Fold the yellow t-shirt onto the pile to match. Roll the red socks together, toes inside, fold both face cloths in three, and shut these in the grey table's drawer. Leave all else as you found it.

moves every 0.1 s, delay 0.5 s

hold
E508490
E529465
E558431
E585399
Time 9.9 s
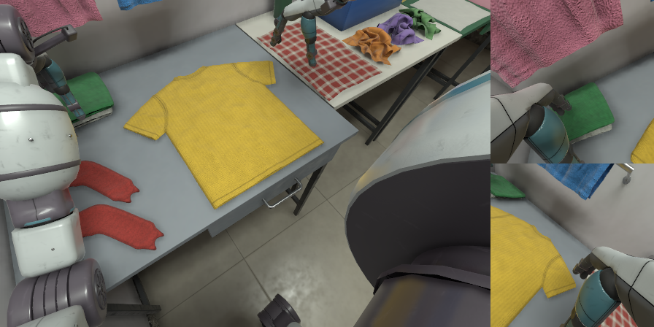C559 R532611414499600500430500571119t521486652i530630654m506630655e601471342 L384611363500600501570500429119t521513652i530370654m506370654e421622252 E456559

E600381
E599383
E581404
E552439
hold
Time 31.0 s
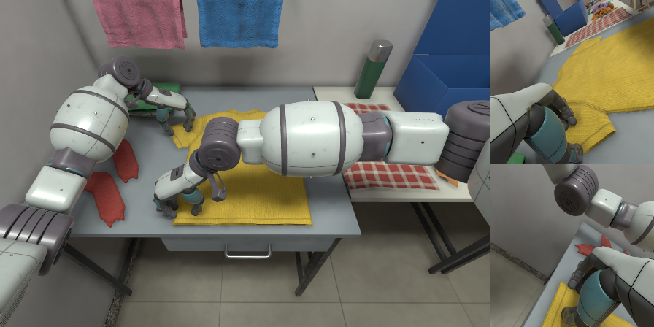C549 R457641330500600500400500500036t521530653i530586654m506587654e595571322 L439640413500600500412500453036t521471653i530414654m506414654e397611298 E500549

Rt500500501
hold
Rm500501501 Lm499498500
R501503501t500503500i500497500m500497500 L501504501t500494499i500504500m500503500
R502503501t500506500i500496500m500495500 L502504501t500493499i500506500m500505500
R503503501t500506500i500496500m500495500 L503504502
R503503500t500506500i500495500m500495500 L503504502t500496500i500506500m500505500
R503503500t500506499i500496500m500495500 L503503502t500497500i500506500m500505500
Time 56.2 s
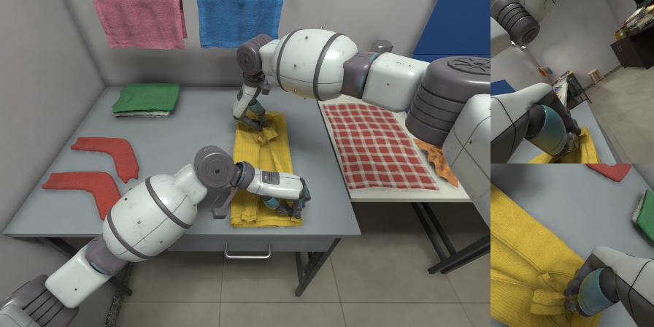C549 R510636413553583515415553504000t521548654i531565656m506561654e580557330 L530639330543590500410543500000t521456654i531439654m506440654e398636270 E500549

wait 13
R500499501500499505500t502521492i498486494m500495497 L501499500500500504500t502479493i498506497m500504498
R501498500500498510500t501509496i499496498m500504499e516504496 L501498500500500508500t502489496i499496500m500495500
R502497500500498514500t500492499i499512500m499518501 L501497500500500512500t501505499i499484501m500485500
R501498500500497516500t500482499i500519500m500524500 L500497500500500514500t501514499i500479500m500473502
R499499500500497518500t501479500i499522500 L498496500500500515500t501518500i500476498m500477500
R497500500500497518500t500486500i500514499 L496497500500500515500t500512500i500485499m500487500
R496500500500497518500t500495500i500505499 L495499500500500513500t500504500
R494501500500497517500e514517491 L494500500500500511500i500499500
R493501500500497516500i500499500 L491500500500500509500i500501500
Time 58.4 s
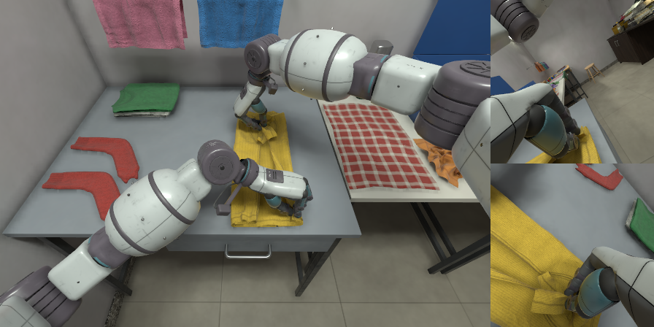C549 R509636413543589516410544503000t521548653i530567655m506567654e586559328 L530639330534594500406534500000t520454653i530435656m506435654e399633275 E500549

R491501500500497515500 L489500501500500507500
R489502500500498513500 L487501501500500506500
R487503500500498511500 L486501500500500506500i500499500
R486502500500498508500 L486500500500500504500t500496500i500501500m500501500
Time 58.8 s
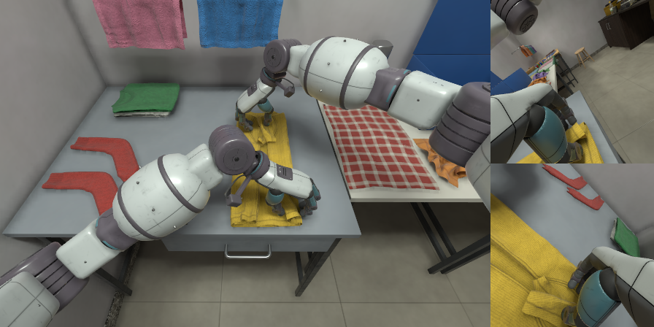C549 R507635413520596517402521499037t521529653i530587655m506586654e594566324 L527638330515599500401515500037t521471653i530413654m506413654e402627284 E500549

R486501500500499506500 L485500500t501492499i500503500m500502500
R485499500 L485500500t501492499i500504500
R485498500 L485498500t500503500i500499500m500499500
R485496500 L485495500m500499500
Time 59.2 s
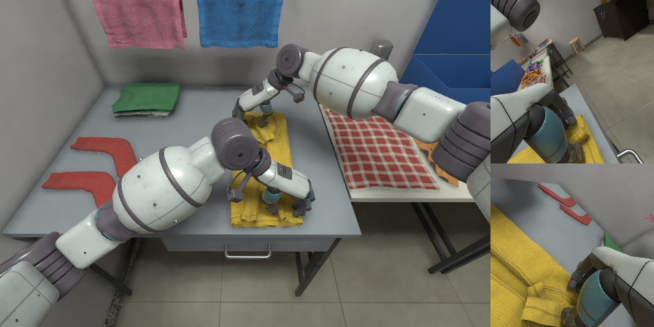C549 R503636413499598517400500495037t521529653i530586654m506586654e597573321 L523638330504600500400504500036t521470653i530414654m506413654e401624287 E500549

R485493500e493494504 L485491500
R486487500e494491505 L486486500
R487482500e495490505 L488482501
R490480500500500501500e497490504 L489480501
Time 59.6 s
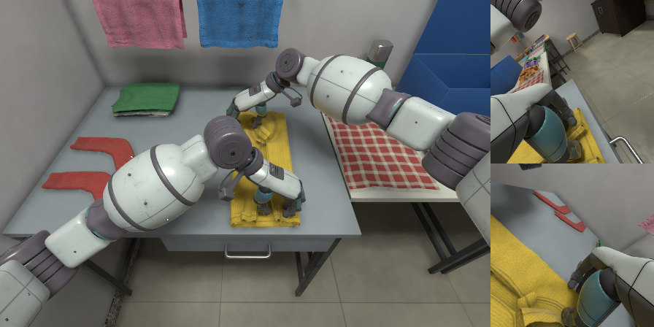C549 R497636413490598517401491493037t521529653i530586654m506586654e595577320 L517638330500600500400500500028t522464652i530416654m506415654e397622287 E500549

R492480500 L492481500
R495485501 L496487500
hold
L500500500
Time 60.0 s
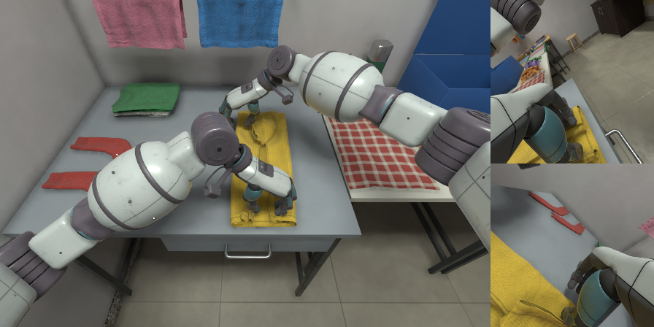C549 R491633413490598517401491493037t521529653i530586654m506586654e592575322 L511635330501600500400501500035t521470653i530414654m506414654e392620285 E500549

hold
hold
R504499498500502500500t500497500i500504500m500504500 L496497503500498500500t500504500i500496500m500496500
R508497497499505500500 L492495506500496500500
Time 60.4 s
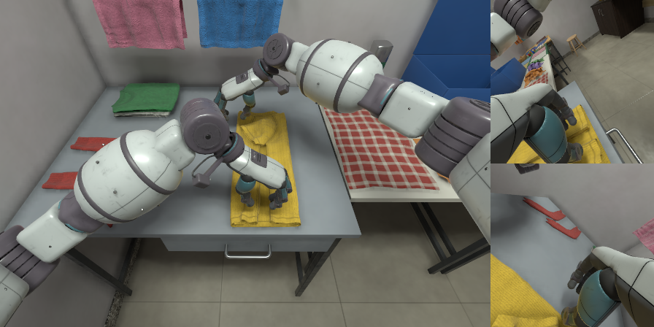C549 R487626413489598517401491493037t521529653i530586654m506586654e590571324 L508628330501600500400501500036t521470653i530414654m506414654e390617287 E500549

R512496496498507500500t500497500 L490493508500495500500
R512496496498508501500 L490493507500494500500
R512496497498508501500 L490493509500493500500
R512496497498509501500 L489493510500493500500
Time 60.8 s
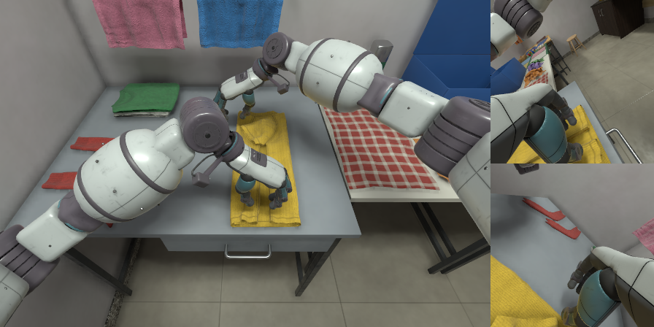C549 R487626413489598517401490493037t521529653i530586654m506586654e590571324 L508628330500600500400500500036t521470653i530414654m506414654e390617287 E500549

R514495497498509501500 L488492512500493500500
R515496496498510501500 L487491513500492501500
R516496496497511501500 L487491515500491501500
R516496497497512501500e519491492 L487491516500490500500
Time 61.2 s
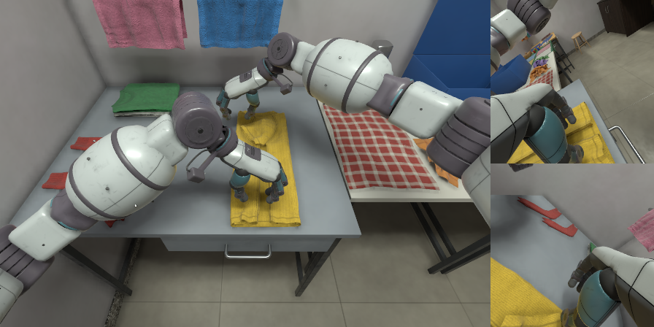C549 R491624412491598516401490502043t521526653i530590655m506590654e596571322 L504625332501600500400501493043t521473653i530410654m506410654e387616287 E500549

R518496498497513501500 L487492519500490500500
R518495498497514501500 L487492521500489500500
R519498499496516501500 L487493524500488500500
R520498501496517501500 L488494526500487500500
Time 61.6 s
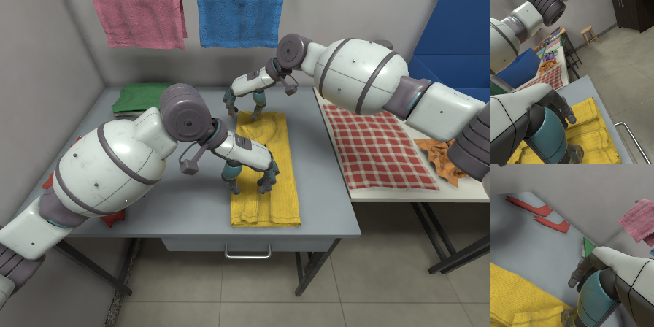C549 R497623411491599515402489515044t521526653i530590655m506590654e603569319 L500622337500600500401500483043t521474653i530410654m506410654e384614286 E500549

R520499503496516501500 L489496529501487500500
R521500504497516501500 L491497532501486500500
R522501506497517501500e513491494 L493499537500485500500
R524502508497517501500 L495501541500485499500
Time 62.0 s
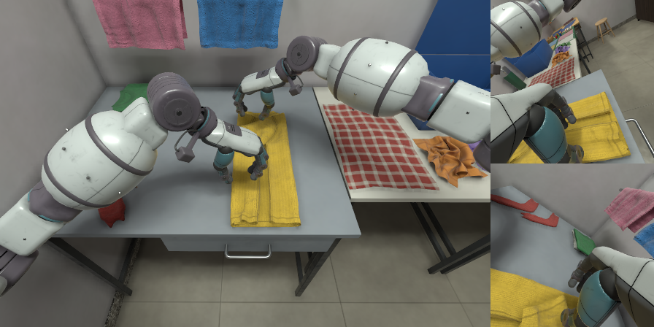C549 R504621409492599512406489533044t521526653i530590655m506590654e611566316 L494619344500600499405500469043t521474653i530410654m506410654e382612286 E500549

R523503509497517501500 L497503546500485499500
R523505510497517500500 L497504551500484499500
R521505511497517500500 L499506555500484499500
R520505511497518500500 L500508556501484499500
